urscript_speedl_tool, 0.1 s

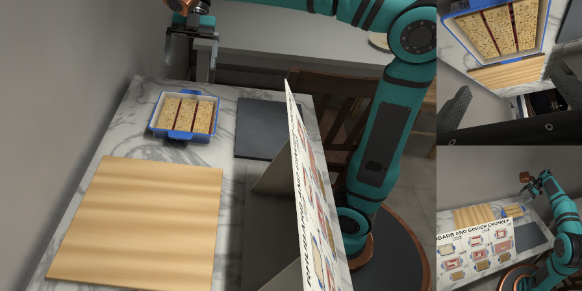R -42 443 773, -6 72 -70, 100 0 -9, 110. Base. Camera 606, 5 69 72, 100 -7 0

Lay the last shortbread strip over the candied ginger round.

halt
